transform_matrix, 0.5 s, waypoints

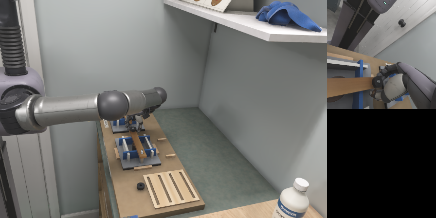R 460 6 92, 1 0 -100, -71 71 -1, 31, tips 13 16 104, 20 60 106, 5 59 105, -8 35 48. Base. Camera 236 -925 679, 31 84 -45, 95 -31 9
matrix: -0.706 -0.708 0.008 0.460 -0.708 0.706 -0.002 0.006 -0.004 -0.007 -1.000 0.092; gripper: 0.031; thumb: 0.013 0.016 0.104; index: 0.020 0.060 0.106; middle: 0.005 0.059 0.105; ring: -0.008 0.035 0.048
base: 0.000 0.000 0.000

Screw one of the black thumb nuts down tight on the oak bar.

matrix: 0.477 -0.879 0.007 0.459 -0.879 -0.477 0.002 0.006 0.002 -0.007 -1.000 0.094; gripper: 0.033; thumb: 0.013 0.017 0.104; index: 0.019 0.062 0.105; middle: 0.005 0.063 0.105; ring: -0.008 0.034 0.055
